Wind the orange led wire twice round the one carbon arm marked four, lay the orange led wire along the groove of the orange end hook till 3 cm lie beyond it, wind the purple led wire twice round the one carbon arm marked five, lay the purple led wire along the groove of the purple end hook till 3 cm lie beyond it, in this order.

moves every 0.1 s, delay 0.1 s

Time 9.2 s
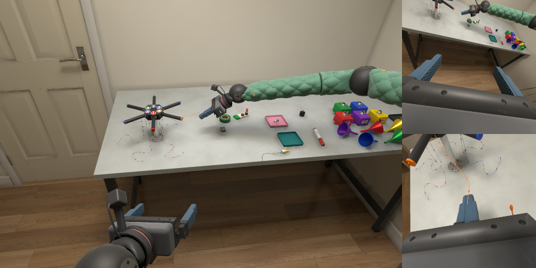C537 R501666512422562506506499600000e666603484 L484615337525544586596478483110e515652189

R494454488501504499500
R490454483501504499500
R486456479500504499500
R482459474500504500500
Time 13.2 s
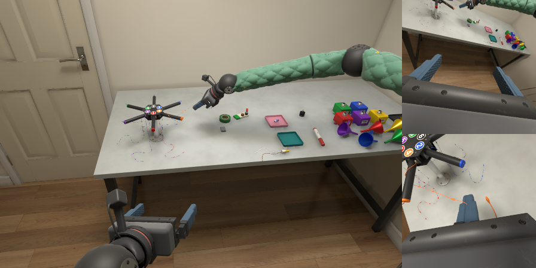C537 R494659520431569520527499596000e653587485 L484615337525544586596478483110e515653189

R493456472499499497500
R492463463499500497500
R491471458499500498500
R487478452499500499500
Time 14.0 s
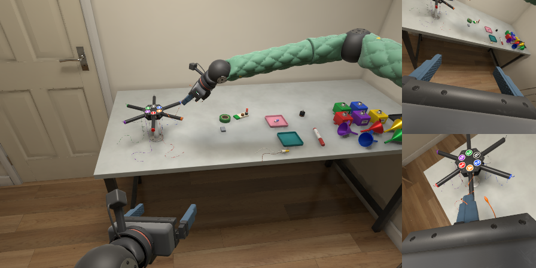C537 R482637486434573519527500596000e645573484 L484615337526544586596478483110e515653189

R479513458501501503500e469515490
R483521460501501504500e470521489
R486527462501501504500e474527489
R492539473502501504500e478535489
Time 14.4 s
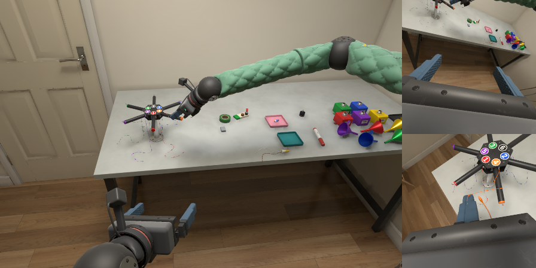C537 R472647468431569522530500595000e631581479 L484614337525544586596478483110e516651188

R495546483502501503500e484538490
R497529493
hold
R502498500500500501500
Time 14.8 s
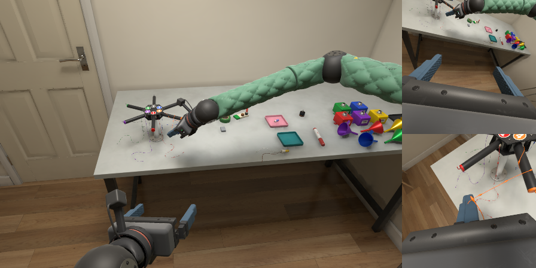C537 R470660464430567524531499595000e628590477 L484615337526544586596478483110e515652189

hold
hold
hold
R502521501500500501500
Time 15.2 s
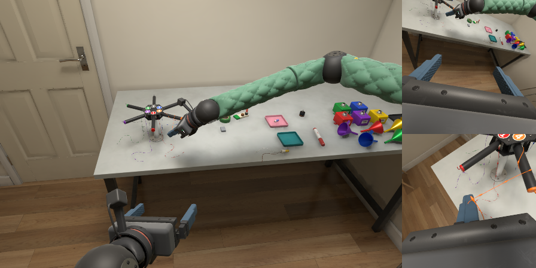C537 R470660463429567524531499595000e629591477 L484615337525544586596478483110e515652189

R505543504500501502500e496531493
R510551512501501502500e499535493
R513544521501501502500e505530495
R518538529e510523498
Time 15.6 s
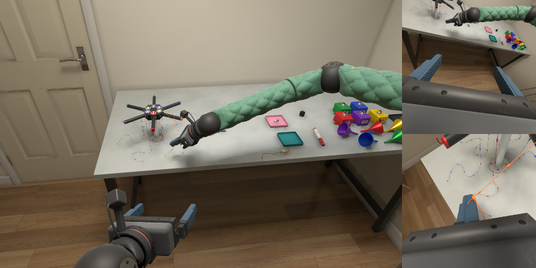C537 R472677467428565525532499595000e630600476 L484615337526544586596478483110e515652189

R521530536500501501500e511516500
R524519542e514507503
R524508545e514498505
R522498547500501500500e509489506
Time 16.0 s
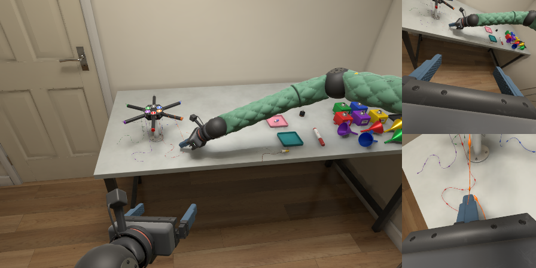C537 R481689483428564526533499594000e637607477 L484614337525544586596478483110e515652189

R518490546500501499500e504479506
R516478542499501498500e501470507
R514469535498500498500e500464507
R512460525498500497500e499461506
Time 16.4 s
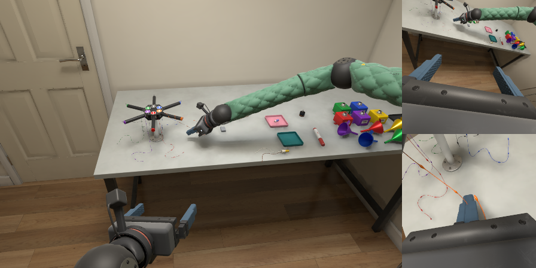C537 R488681503430566526534500594000e644594482 L484615337526544586596478483110e515652189

R509454515499500497500e499459504
R505451503499500497500e497462502
R502453492498500497500e495469501 Le496500504
R498460481498500496500e493477499
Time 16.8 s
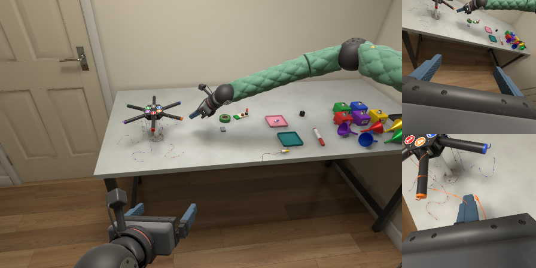C537 R490662506432569524534500594000e646577484 L484614337525544586596478483110e515652189

R495467472498500496500e490482498
R492475465499499497500e485486496
R492486462499499498500e482492495
R491498461
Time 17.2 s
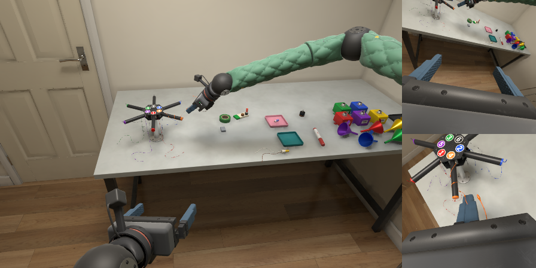C537 R487652492435573522533501594000e643570483 L484615337526544586596478483110e515653189

R490505466499499500500
R490516471499499501500
R492523476500499502500
R498524484501499502500e487521495
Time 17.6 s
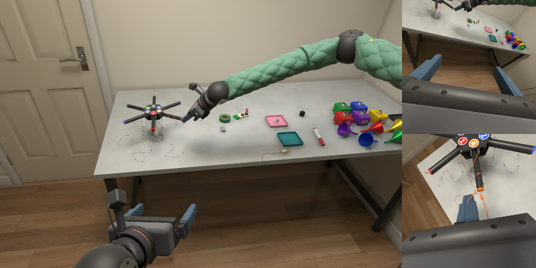C537 R482658479434573521532501595000e638576482 L484615337526544586596478483110e514653189

R505520492501499503500e496517498 Le499498503
R515513500501499503500
R522510507501499503500
R518501511501499503500
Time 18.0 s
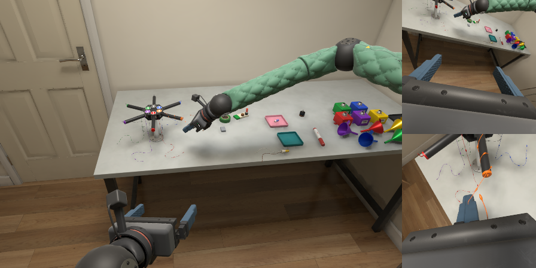C537 R487664479431569522531501595000e643581483 L484615337525544586596478483110e515652189

R513505510501499503500
R503511505501499502500
R494517502501498502500e485515495
R479519497e470514490 L501499500
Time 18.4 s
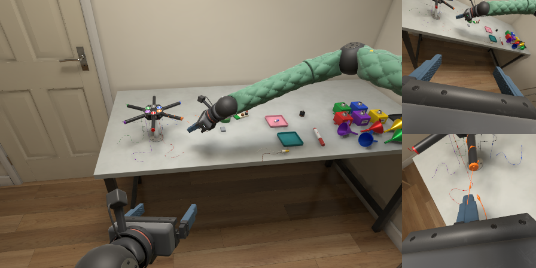C537 R489668481429567521529501596000e646585484 L484615337525544586596478483110e515652189

R471518495500499502500e462517487
R478512495500499501500
hold
hold
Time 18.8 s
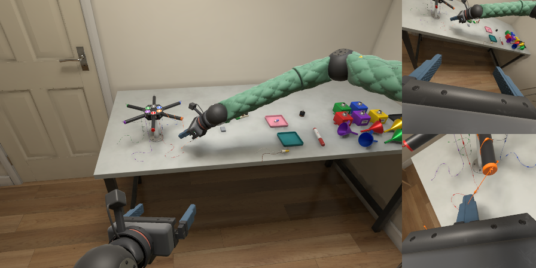C537 R479675480428566520528501596000e636590480 L484615337526544586596478482110e515652189

R503497500 L503497500
hold
R501499499 L501499499
hold
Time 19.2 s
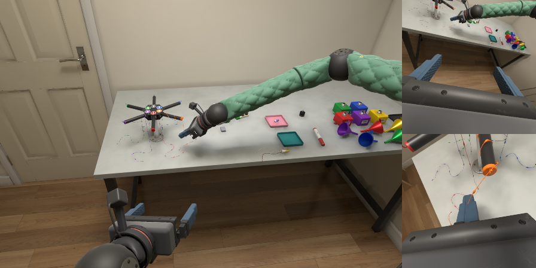C537 R479675480428566520527501596000e636590480 L484615337525544586596478483110e515652189

hold
hold
hold
hold
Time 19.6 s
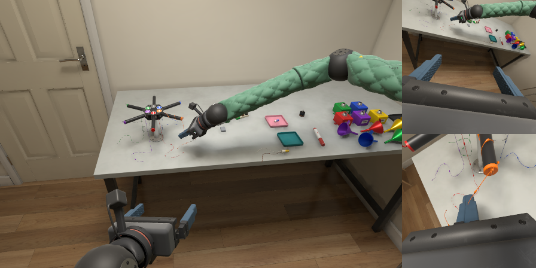C537 R479675480428566520528501596000e636590480 L484615337525544586596478483110e515652189

R501499500
hold
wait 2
R502498500500500500516
hold
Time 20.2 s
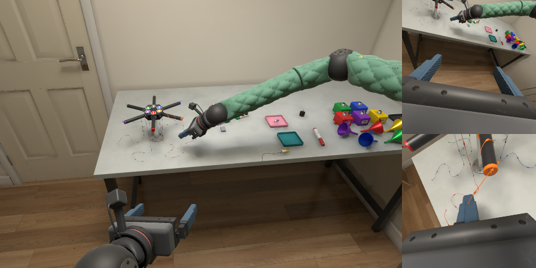C537 R479675480428566520528501596000e636590480 L484615337526544586596478483110e515652189

hold
hold
R503500497
R507502488500499501500
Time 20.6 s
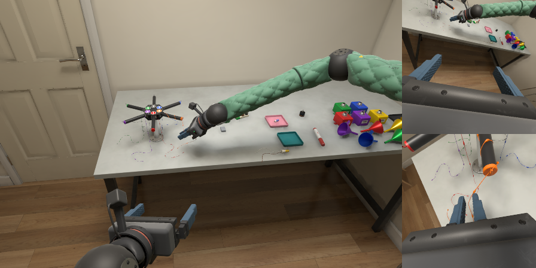C537 R479675480428566520528501596016e636589480 L484615337525544586596478483110e515652189

R512504479500498501500
R515506470500498501500e506512500
R517508463499498500500e503513499
R518509456499497500500e502516498
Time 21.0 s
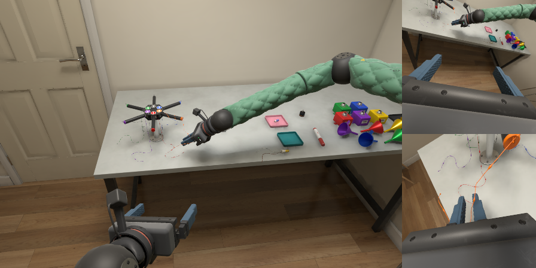C537 R485678468427566518525501597016e641595481 L484615337525544586596478483110e515652189

R518507452499497500500e502515498
R518504450498498499500e500511498 L501499500
R519502449498498498500e500510498
R517497453498497498500e497506498
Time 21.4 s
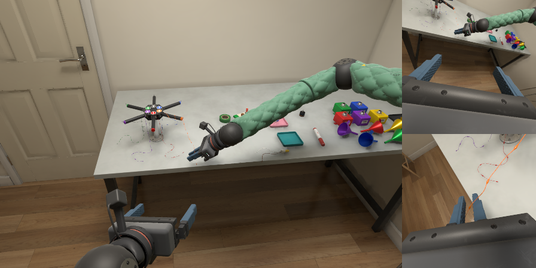C537 R491680449427567514522503598016e644599481 L484615337526544586596478483110e515652189

R518491457498497499500e499503499
R521477466499498501500e506497502
R523464477500500502540e512490505
R521455486500500503540e513483506
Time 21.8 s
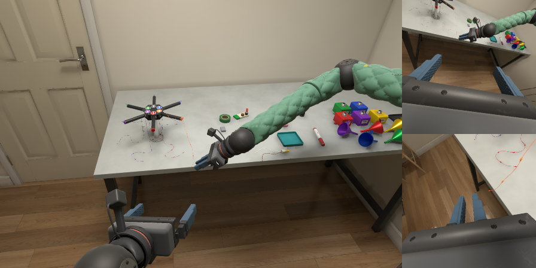C537 R501672431427567511519504598016e648598482 L484615337526544586596478483110e515652189

R516450493500500503540e511478506 L502498500
R512447496501500503523e510475506
R511446498501500503500e509474505
R509447499500500503500e510474505
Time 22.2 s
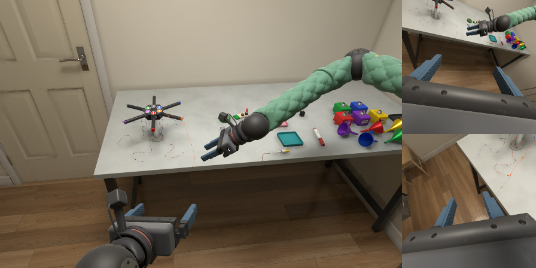C537 R506653429424564512519504598060e653591484 L484615337525544586596478483110e515652189

R508446500500500503500e509474504
R506445500501500503500e506472503
R505446500501500503500e505474502
R504451500500500502500e504477502
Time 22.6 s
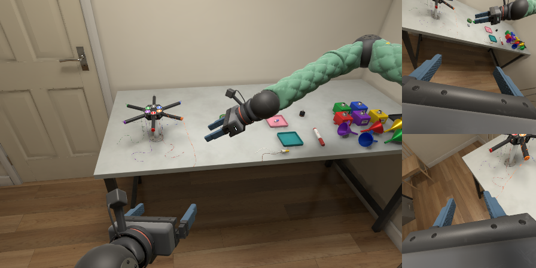C537 R509630429421560513519504598060e658579486 L484615337526544586596478483110e515652189

R503455501500500502500e502477500
R502463500500500502500e501482500
R501473500e498489499
R501486500500500501500e497495499
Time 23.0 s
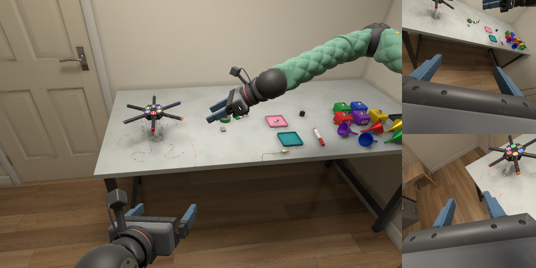C537 R509612429420558513519505598060e661568487 L484615337526544586596478483110e514653189

Re496499499
hold
hold
hold
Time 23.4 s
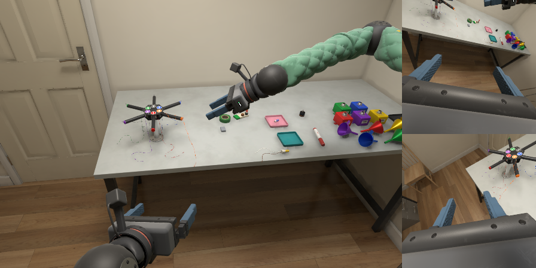C537 R509611429419558513519505598060e661567487 L484615337526544586596478483110e514652189

hold
hold
hold
hold
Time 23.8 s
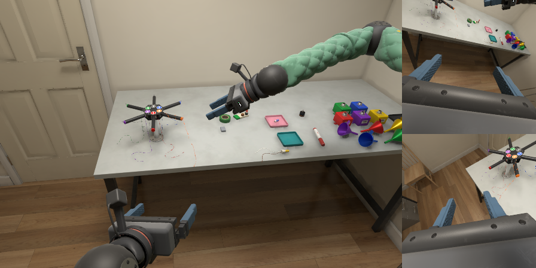C537 R509611429419558513519505598060e661567487 L484615337526544586596478483110e515652189

hold
R502499500 L502499500
R502503500e497506500 L502503500e498504503
R502509500e497512500 L501509499e498510503
R501514500e496518500 L501514499e497516503
R501518500e496521500 L501518500e497520504
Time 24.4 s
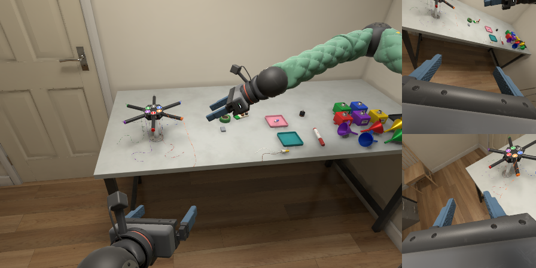C537 R509613429419557513519505598060e661569487 L484617337525544586596478483110e515654189

R501522500e497524500 L502522500e498522503
R502526500e497528500 L502526500e500524502
R502523500e497526500 L502523500e499523503
R502520500e497523500 L502520500e498522504
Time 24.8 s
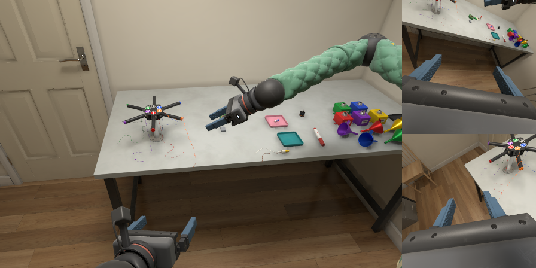C537 R509625429419558513519505598060e661582487 L484629337526544586596478483110e516666189

R502518500e497521500 L502519500e497520503
R502518500e497521500 L502518500e496519503
R501518500e496522500 L501518500e497520503
R501518500e496521500 L501518500e497520503
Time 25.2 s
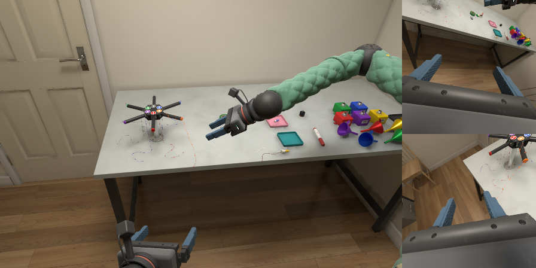C537 R509632429419558513519505598060e661588487 L484636337526544586596478483110e516673189

R501518500e497521500 L501518500e497520503
R502519500e497522500 L502519500e497521503
R502520500e497523500 L502519500e498521503
R502519500e497522500 L502519499e498520503
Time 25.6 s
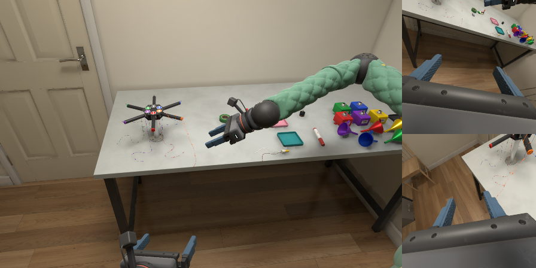C537 R509642429419558513519505598060e661599487 L484646337525544586596478483110e516684189

R501517500e497520500 L501517499e497519503
R501517500e496521500 L501518500e497520503
R501518499e497521500 L501518500e497520503
R502518500e497521500 L502517500e497520503
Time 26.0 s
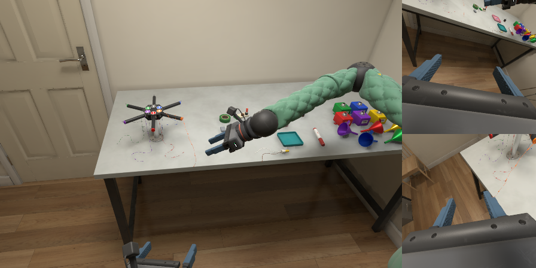C537 R509650429419557513519505598060e661606487 L484654337525544586596478483110e516690189

R502519500e497521500 L502518500e497520503
R501519500e497522500 L502519500e497520503
R501519500e497522500 L501519500e497521503
R501518500e497521500 L501518500e497521503
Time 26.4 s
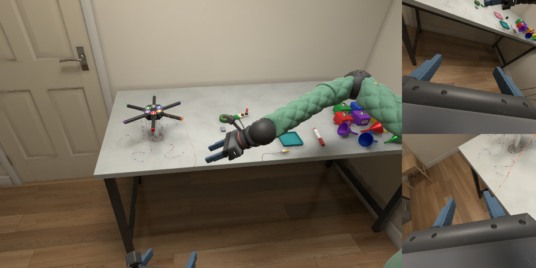C537 R509659429419558513519505598060e661616487 L484663337526544586596478483110e515701189

R502515500e497519500 L501515500e495519503
R502510500e497515500 L502510500e494515503
R502505500 L502504500e496509503
hold
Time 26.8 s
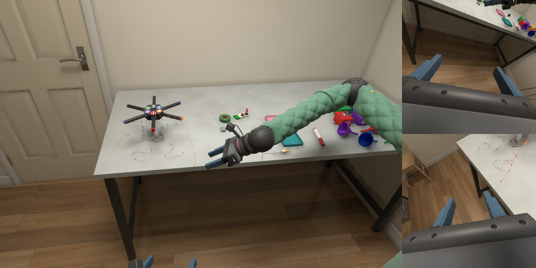C537 R509665429419557513519505598060e661622487 L484670337526544586596478483110e514707189

L501499499
hold
hold
hold
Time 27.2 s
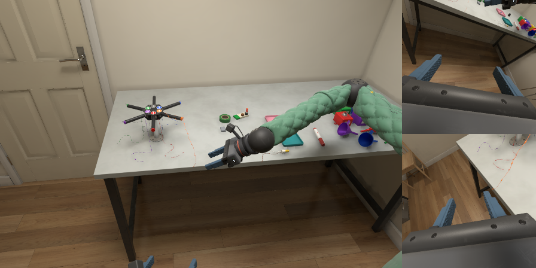C537 R509666429419558513519505598060e661622487 L484670337526544586596478483110e515707189

hold
L501498501
L501498502
L501498504501500499500
L500498505501501498500
L500498506501501497500
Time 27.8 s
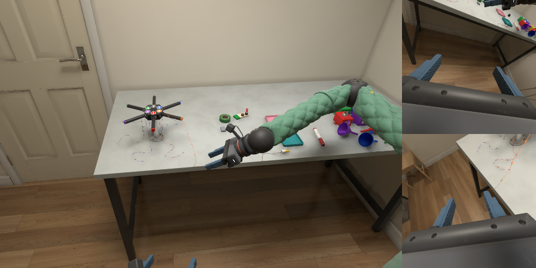C537 R509666429419557513519505598060e661622487 L484669338526543587596477482110e514708191

L499498508501501497500
L499497510502501497500
L499496511502501496500
L499496512502501495500
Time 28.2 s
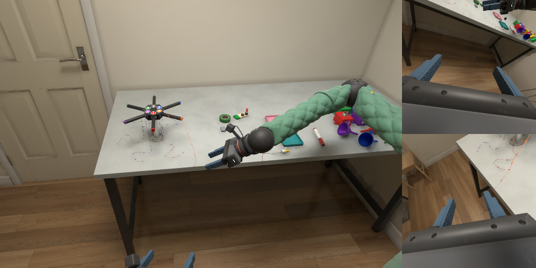C537 R509666429419558513519505598060e661622487 L483669342530540587594473480110e512709195

L499496514502502495500
L499496516502502495500e488503519
L499495518502502494500e487502520
L498494519502503494500e487503522
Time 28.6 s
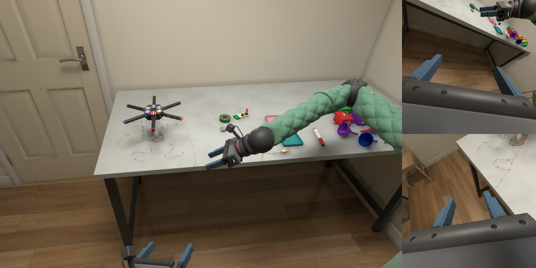C537 R509666429419558513519505598060e661622487 L482668347535535587592467477110e509710200

L499493521502503494500e487503525
L498493522502503494500e487503526
L497493524502503494500e486502527
L495495526502502495500e485501528
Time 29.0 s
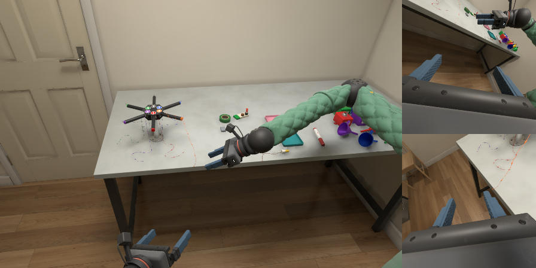C537 R509666429419558513519505598060e661622487 L481666356542529586587459472110e503711209

L493496527502502496500e485500529
L491498529501502498500e484499531
R501498500 L488500531501502499500e484497532
L486502532501502500500e483495533
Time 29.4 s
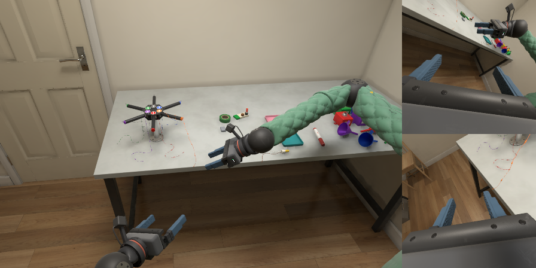C537 R509666429419558513519505598060e661622487 L478665368546525585583455468110e497710220

L486502533500501502500e483493533
L486502534500501502500e482491535
L486501535500501502500e482489534
L487501535500501503500e483489534
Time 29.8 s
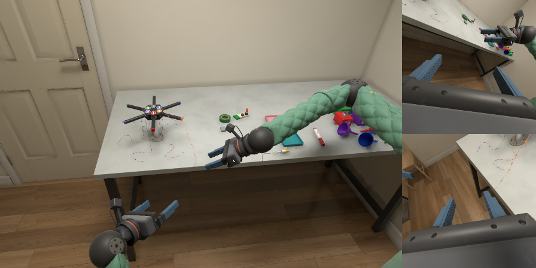C537 R509666429419558513519505598060e661622487 L471666383549525584582456465110e490707233

L488500536499501504500e483487536
L488500536499501504500e484485535
L488500535499501504500e484483534
L488500535498501504500e484481535
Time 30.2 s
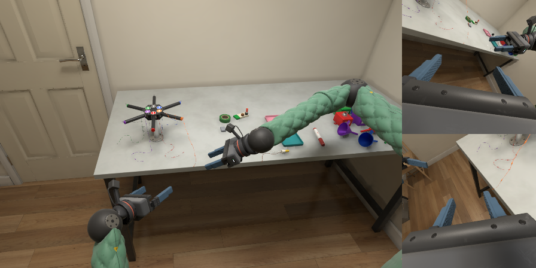C537 R509666429419558513519505598060e661622487 L465668400550528582584459463110e481699249

L488499535498501505500e485480535
L488497534498501505500e486478534
L489497531498501505500e487478532
L488496531498500506500e487476533
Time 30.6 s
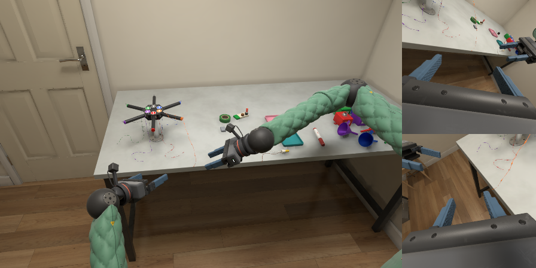C537 R509666429419558513519505598060e661622487 L460668413550533580585463462110e476692259

L488496529498500507500e489476531
L488495527498500507500e490475530
L487494526497500507500e491474530
R501499499 L486493524497500507500e491473529
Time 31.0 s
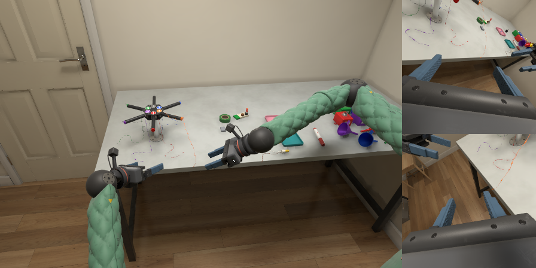C537 R509666429419557513519505598060e661622487 L454667426548539579587470462110e471681270

L486492522498500507500e492473529
L486491521498499507500e494474527
L486490519497499507500e495473526
L486490516497499507500e496475524
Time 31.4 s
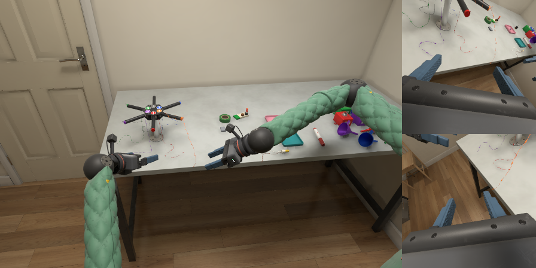C537 R509666429419557513519505598060e661622487 L448665437544547577590477463110e467669279

L485489514498499506500e497476523
L485489513498499506500e498476522
L486489511498499507500e499478521
L487488509498499507500e500481520
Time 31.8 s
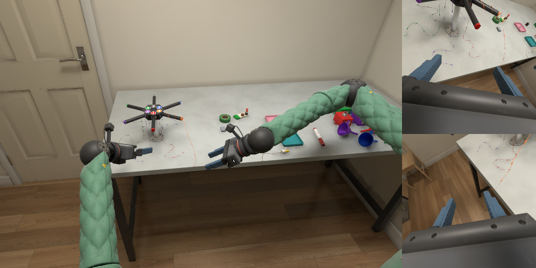C537 R509666429419557513519505598060e661622487 L440661444538554575592485464110e465655287

L487488508498499506500e500480520
L487489507499499505500e501483518
L488489505499499505500e501485518
L490489504499499505500e501485516
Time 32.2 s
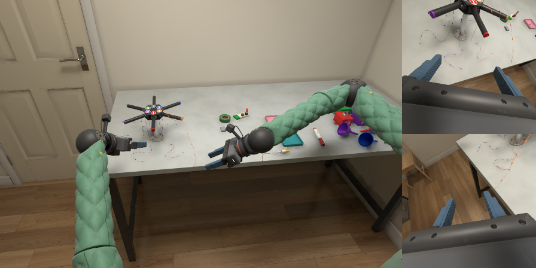C537 R509666429419557513519505598060e661622487 L434657448532558575594492466110e464647291

L491489504499499504500e502487516
L493491503499499503500e502490516
L493492502499499503500
L495493501
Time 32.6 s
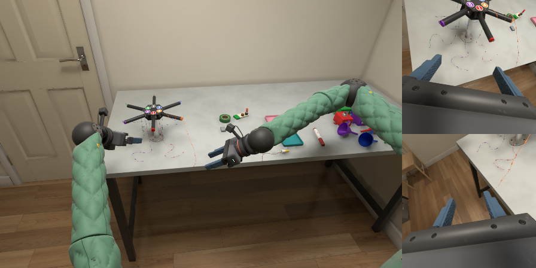C537 R509666429419557513519505598060e661622487 L430653449528561574594497467110e464641294

L497494500500499502500
L498496500
hold
hold
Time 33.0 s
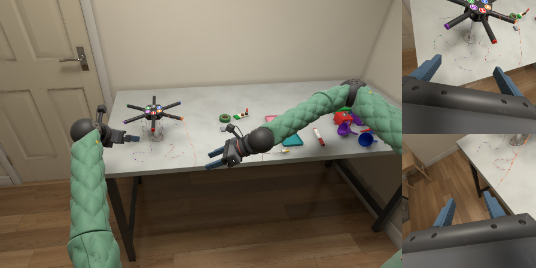C537 R509666429419557513519505598060e661622487 L428652450526562574595499468110e464640294

hold
hold
L501498499
L502496498
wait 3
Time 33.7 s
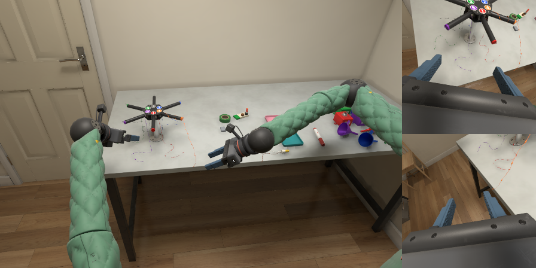C537 R509666429419557513519505598060e661622487 L429651450526562574595499468110e464640294

L501517505500501500460
L502534511500502500460
L505543515500502500460
L508539517500500500460
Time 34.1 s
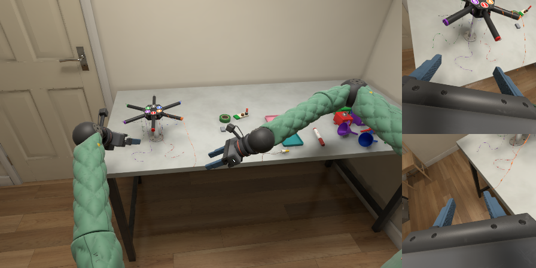C537 R509666429419557513519505598060e661622487 L429659452527562574594499466102e465644297

L510537519501499500460
L512534522501499501474
L512530525501498501500
L512526528502498500500
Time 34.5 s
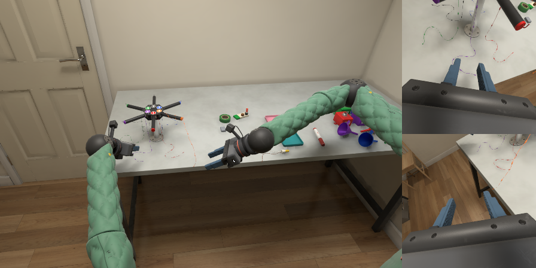C537 R509666429419557513519505598060e661622487 L433678462527562574594499467036e469653306

L513521531502498500500
L514518533502498500500
L514512533502498500500
L512509532502498500500
